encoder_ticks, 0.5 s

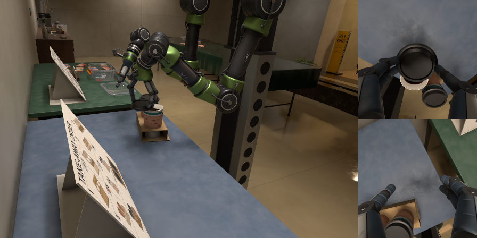R joints 5 -5 138 30 -95 114, 478 -222 201, 38 -18 -91, -42 -91 0, 92, tips 0 -55 145, 12 54 146, -12 54 146. L joints -18 9 123 27 -99 147, 473 41 187, 1 0 -100, 45 -89 0, 72, tips 0 44 145, 12 -45 146, -12 -45 146. Torso joints 615. Base. Camera 838 916 520, -49 -78 -39, -86 51 6
2106,1990,3616,2387,968,3342,92,0,-55,145,12,54,146,-12,54,146,1843,2148,3445,2359,918,3723,72,0,44,145,12,-45,146,-12,-45,146,615,0,0,2048

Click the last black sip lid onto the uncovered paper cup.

2106,1991,3615,2387,968,3342,92,0,-55,145,12,55,146,-12,55,146,1759,2074,3523,2312,940,3782,57,0,28,143,12,-32,146,-12,-32,146,615,0,0,2048
